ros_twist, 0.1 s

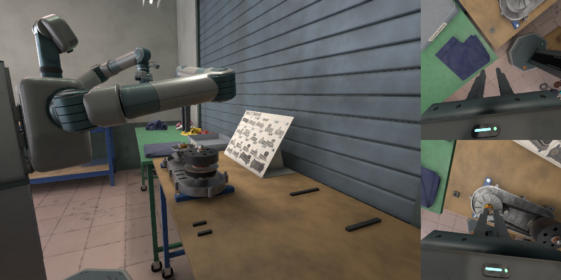R 554 -100 1018, 0 0 -100, -15 -99 0, 18. L 519 229 1142, 0 0 -100, -80 -60 0, 31. Base. Camera -72 -932 1188, 67 71 -21, 72 -69 -1

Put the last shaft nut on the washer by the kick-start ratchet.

right_twist: {linear: {x: -0.013, y: 0.006, z: -0.105}, angular: {x: -0.01, y: -0.01, z: 0.17}}
right_gripper: {position: 0.000}
left_twist: {linear: {x: 0.000, y: 0.000, z: 0.000}, angular: {x: 0.00, y: 0.00, z: 0.00}}
left_gripper: {position: 0.031}
cmd_vel: {linear: {x: 0.000, y: 0.000}, angular: {z: 0.00}}
